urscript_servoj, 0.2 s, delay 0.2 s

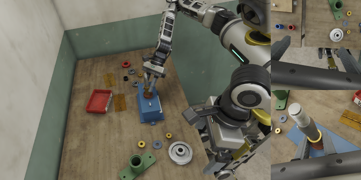R joints 103 69 -122 131 -131 34 44, 430 -169 920, 55 44 -71, 62 -78 -1, 26. L joints -12 119 40 108 -59 88 -159, 388 309 1168, 27 -7 -96, -26 -97 0, 110. Torso joints 390. Base. Camera 543 540 1648, -5 -70 -71, -97 21 -14
servoj([1.7991, 1.2017, -2.1331, 2.2893, -2.2799, 0.5879, 0.7714]) # right
rq_move(194) # right
servoj([-0.2074, 2.0851, 0.6972, 1.8926, -1.0366, 1.5296, -2.7800]) # left
rq_move(0) # left
set_torso([0.390])
set_base([0.000, 0.000, 0.0000])

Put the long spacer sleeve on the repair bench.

servoj([2.0617, 1.2385, -2.0618, 2.3327, -1.8729, 0.7377, 0.5773]) # right
rq_move(255) # right
servoj([-0.2077, 2.0826, 0.6958, 1.8955, -1.0386, 1.5278, -2.7791]) # left
set_torso([0.391])
set_base([0.000, 0.000, -0.0001])
